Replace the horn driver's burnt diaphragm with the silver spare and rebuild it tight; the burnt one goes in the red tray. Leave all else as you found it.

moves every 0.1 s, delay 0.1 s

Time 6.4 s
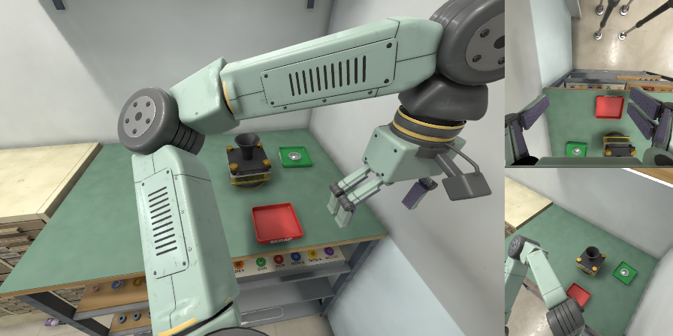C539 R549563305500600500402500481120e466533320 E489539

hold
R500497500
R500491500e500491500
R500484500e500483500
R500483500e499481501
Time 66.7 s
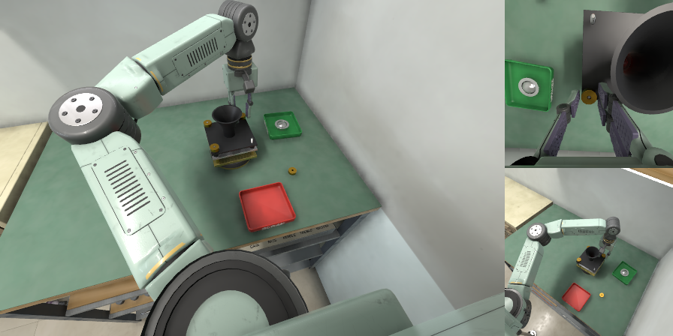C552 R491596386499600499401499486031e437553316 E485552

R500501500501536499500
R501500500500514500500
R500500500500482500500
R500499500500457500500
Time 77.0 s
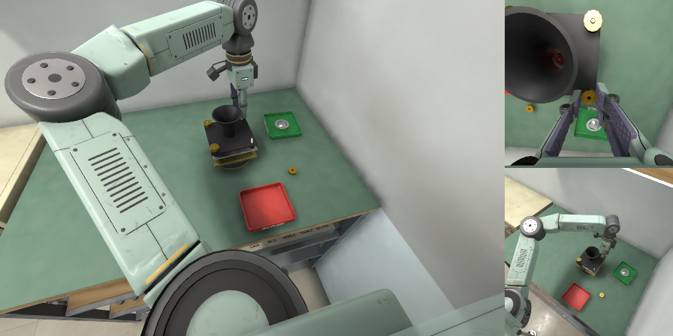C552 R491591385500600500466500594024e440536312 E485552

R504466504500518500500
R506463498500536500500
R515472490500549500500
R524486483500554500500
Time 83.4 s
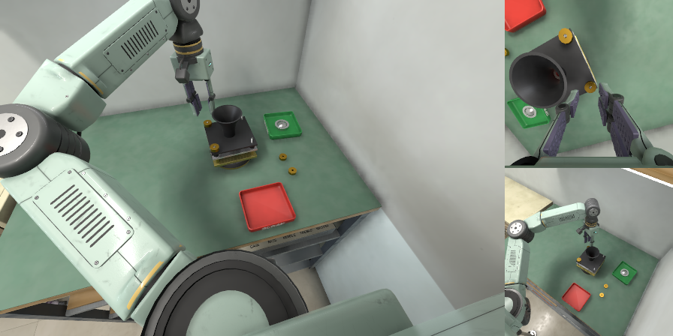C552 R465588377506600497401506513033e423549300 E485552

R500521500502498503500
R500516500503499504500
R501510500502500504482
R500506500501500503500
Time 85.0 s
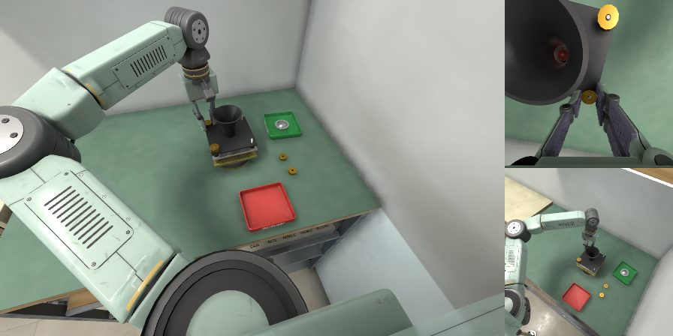C552 R465597377500600500424500435024e423545298 E485552

R501501500500443500500
R501501500500442500500
R500501500500442500500e501495499
R500501500500443500500
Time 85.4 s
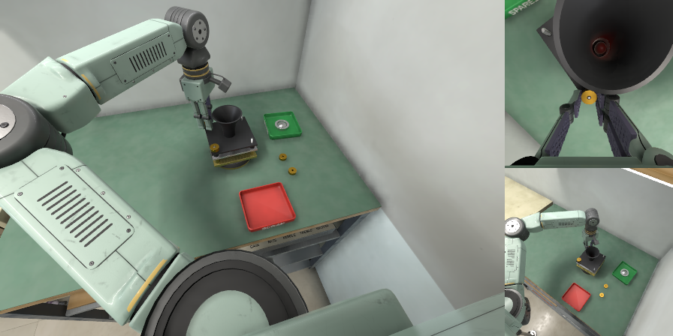C552 R465597377500600500496500400024e424541297 E485552

R500501500500443500500e501498500
R500501500500443500500e499504500
R501501500500443500500
R501501500500442500500e499502500
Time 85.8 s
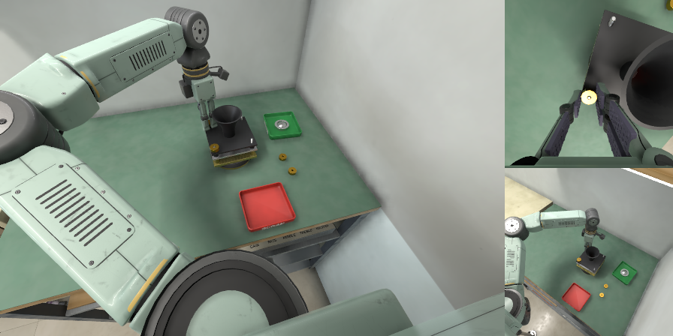C552 R465597377500600500570500429024e424541297 E485552

R500501499500443500500e498504500
R500501499500442500500
R500501499500443500500e500499499
R501501499500444500500e499503500
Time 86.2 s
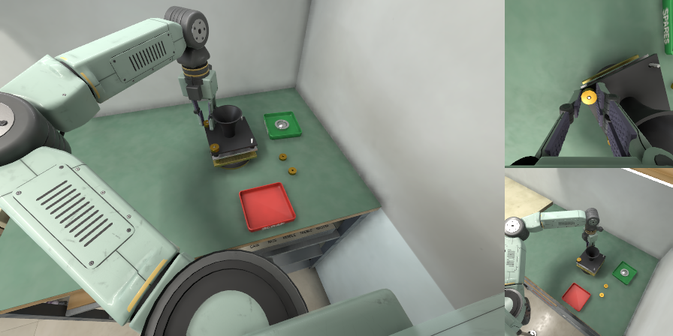C552 R465597377500600500600500503024e424541297 E485552

R501501499500443500500
R501501499500443500500e499502500
R501501499500443500500e498503500
R501501499500443500500e500500500
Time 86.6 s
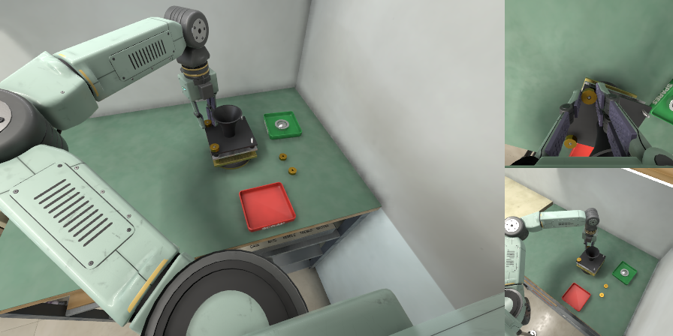C552 R465597377500600500566500575024e424541297 E485552

R501501499500443500500e499502500
R501501499500442500500
R501501499500443500500
R501501499500447500500e503490497
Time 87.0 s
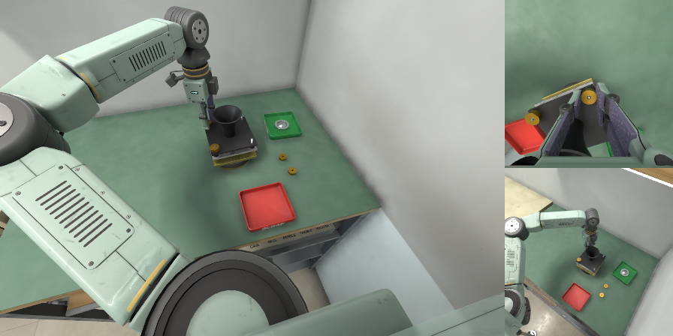C552 R465597377500600500489500599024e425539296 E485552

R501501499500466500500
hold
hold
hold
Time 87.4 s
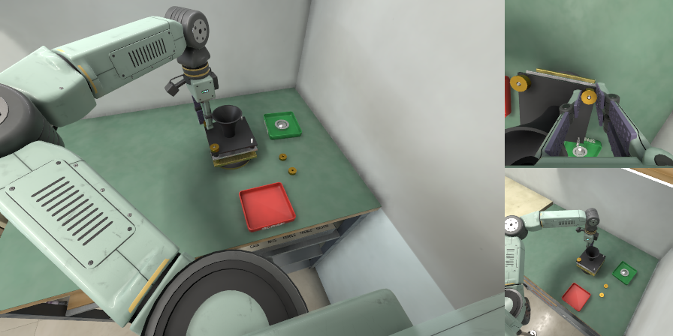C552 R465597377500600500451500587024e425538296 E485552

R501501499500502500510
R501501499500508499507
R501501500500527499500
R499500500500545498500
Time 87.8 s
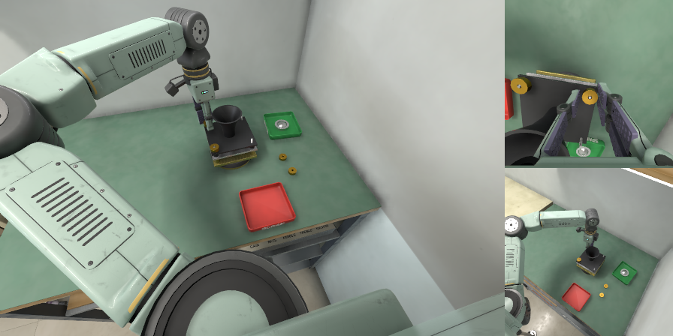C552 R465597377501600500466500594031e424539296 E485552

R499500501499554498500
R499500501500557497500
R501500501501557497500
R500500500501557497500
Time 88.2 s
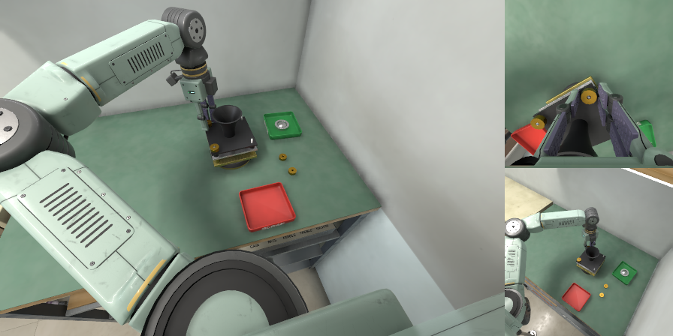C552 R465597377504600498542500591031e423546298 E485552

R500500500502557498500
R500500500502556499500
R500500500503556499500
R500500500502556499500
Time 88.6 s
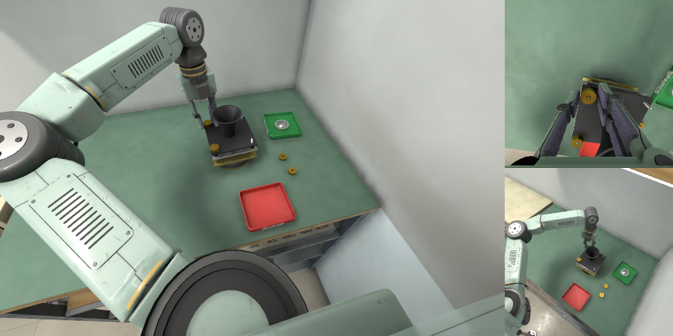C552 R465597377504600498592497540031e422550299 E485552

R499500500502556499500
R500500500502556499500e500500500
R500500500503556498500
R500500500503557498500
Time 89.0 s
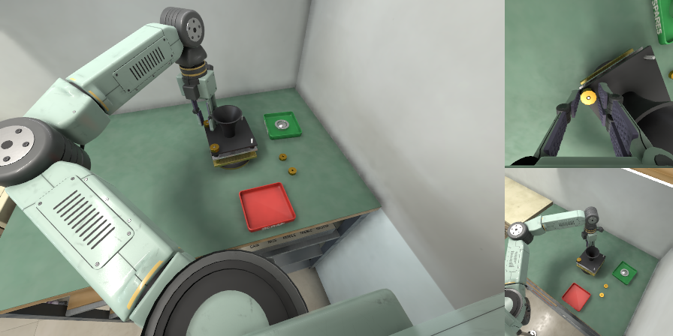C552 R465597377504600498588495452031e422553300 E485552

R500501500503556499500e500501500
R500501500503557499500e501494499
R500499500502557499500
R500499500502556499500
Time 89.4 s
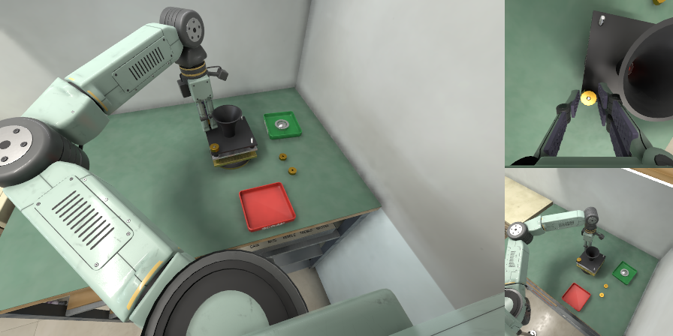C552 R465597377504600498526497403031e422553300 E485552

R500501500502556499500e500498499
R500501500503556499500
R500499500503557499500
R500500500502557500500e500502501
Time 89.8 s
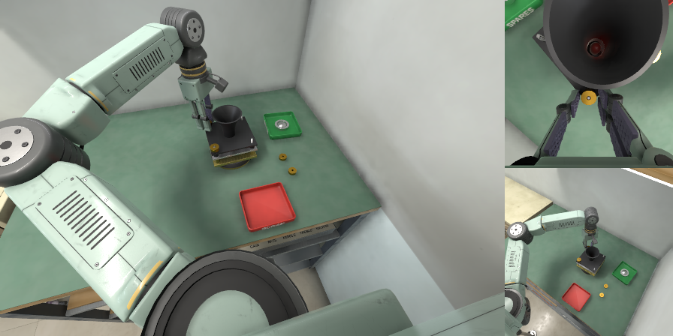C552 R465597377504600498447501415031e421554300 E485552

R500500500502556501500e501491498
R501500499503556501500
R501500500502556502500
R500501500501553502484
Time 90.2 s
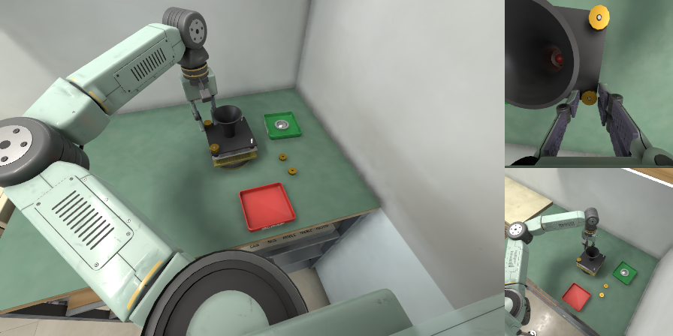C552 R465597377501600499402501479031e421553300 E485552

R501500500501537501500
R500499500501514500500
R500500500500483500500
R501499500500457500500
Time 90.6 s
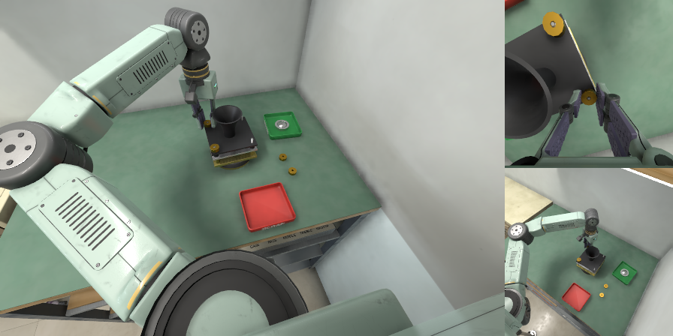C552 R465597377500600500400500502025e421554300 E485552

R501499500500444500500
R501499500500443500500
R501499501500442500500
R500499500500442500500
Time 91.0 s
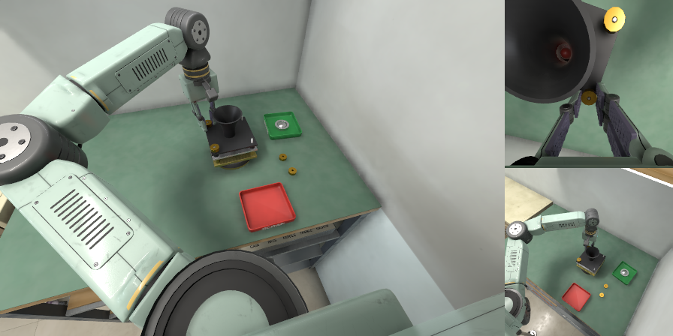C552 R465597377500600500430500429024e422550299 E485552

R500499500500443500500e503485496
R500499500500443500500
R500499500500443500500
R500499500500441500500
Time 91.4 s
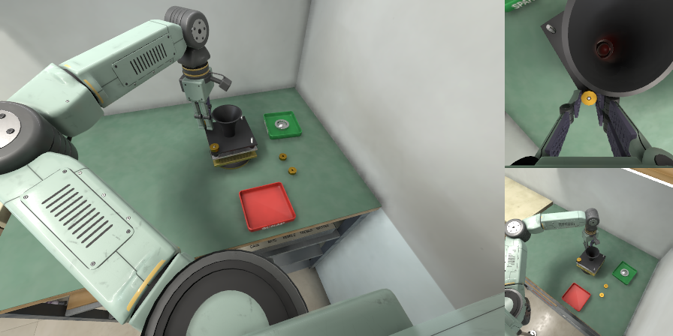C552 R465597377500600500494500400024e423545298 E485552

R500499500500442500500
R500499500500442500500e501493498
R500499499500443500500e499500499
R500499499500442500500
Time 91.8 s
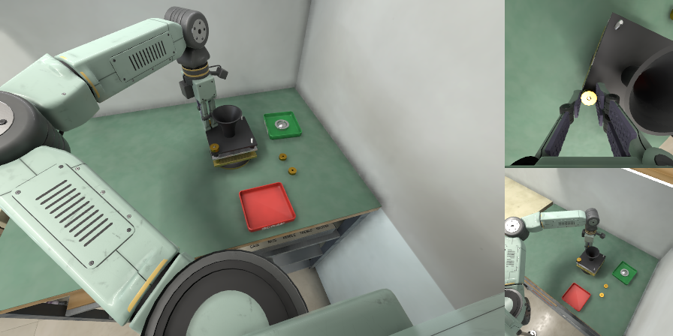C552 R465597377500600500576500435024e424541297 E485552

R500499499500442500500e499502500
R500499499500443500500
R500499499500442500500e500499499
R500499499500443500500e499503500
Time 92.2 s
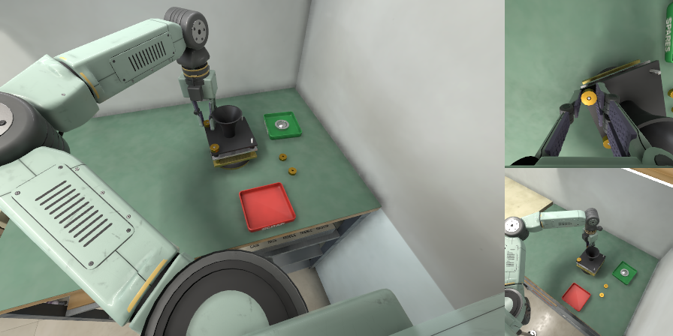C552 R465597377500600500599500512024e424541297 E485552

R501499499500443500500
R501499499500443500500e500501501
R501499499500442500500e499503501
R501499499500442500500
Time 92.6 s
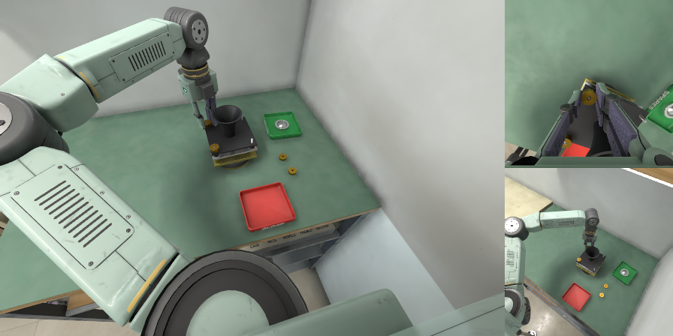C552 R465597377500600500559500581024e424541297 E485552

R501499499500442500500e500502501
R501499499500443500500
R501499499500443500500e502495499
R502499499500447500500
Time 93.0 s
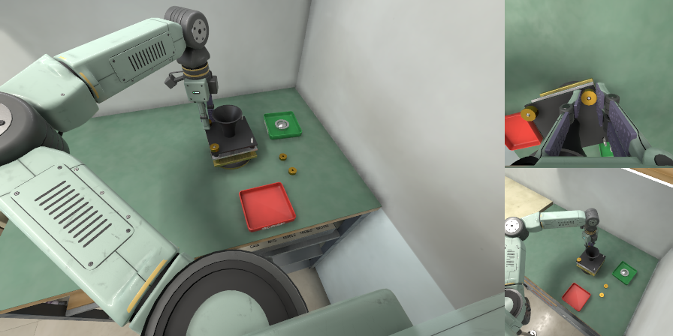C552 R465597377499600500481500598024e424540296 E485552

R502499499500465499500
R501499499500487499500
hold
hold
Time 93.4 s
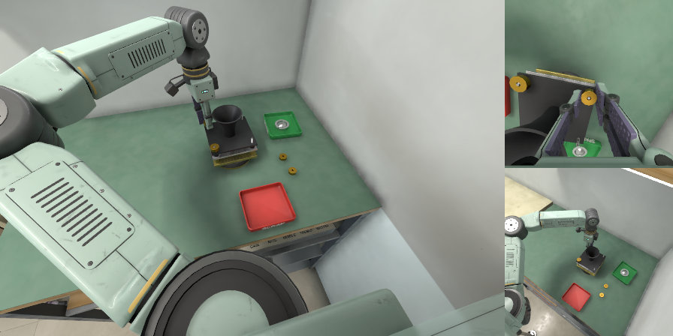C552 R465597377500600500451500587024e425538296 E485552

R501499500500503500510
R502499500500508500507
R501499500499526499500
R500500500499545498500
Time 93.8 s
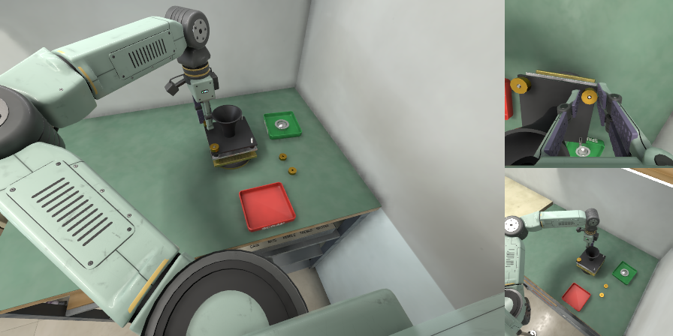C552 R465596377500600500466500594031e424539297 E485552

R499501500500555497500
R499500500500557497500
R499500501500557497500
R500500501501557497500
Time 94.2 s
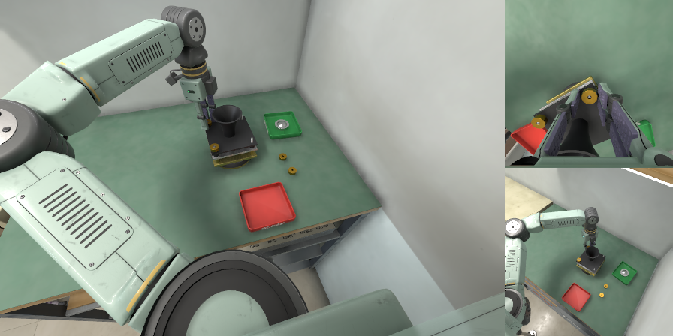C552 R465597377503600498542500591031e423546298 E485552

R500501500502557498500
R500500499502557498500
R500500500502557499500
R500500500503558499500
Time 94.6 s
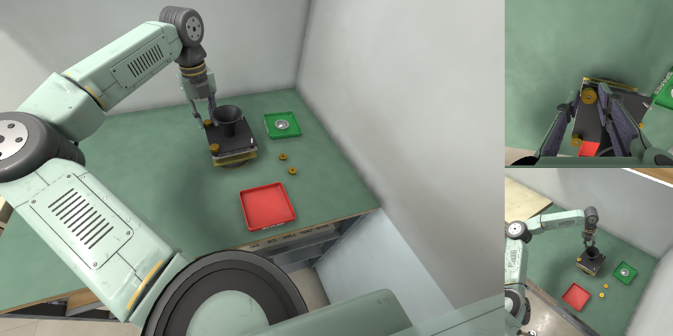C552 R465597377505600497595496531031e422551299 E485552

R500500500503557499500e499505501
R500500500502555499500e500499500
R500500500502555499500
R500500500503557498500
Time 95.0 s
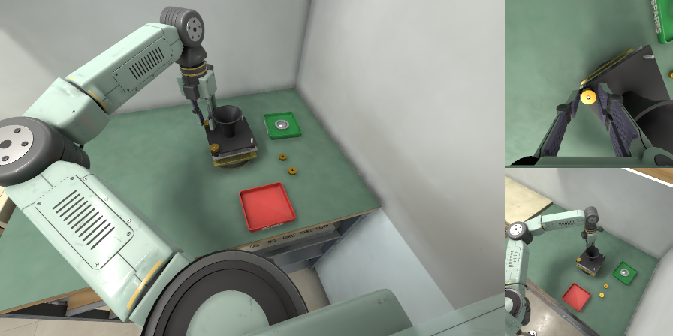C552 R465597377504600497588495453031e422553300 E485552

R500500500503557498500e500499499
R500500500502556499500
R500500500502556499500e501501502
R500501500502557498500e500498500
